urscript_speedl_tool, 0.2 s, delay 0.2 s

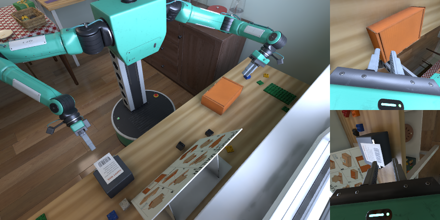R -325 689 372, 47 71 -53, -48 70 53, 34. L 439 667 807, -54 81 -22, -76 -58 -29, 24. Base. Camera 804, -2 77 64, 100 2 0

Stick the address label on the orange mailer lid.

speedl(in_tool([-0.013, -0.005, 0.110, 0.15, 0.01, -0.01]), a=5) # right
rq_move(176) # right
speedl(in_tool([-0.002, 0.000, -0.001, 0.00, 0.00, 0.00]), a=5) # left
rq_move(200) # left
set_base([0.000, 0.000, 0.00])
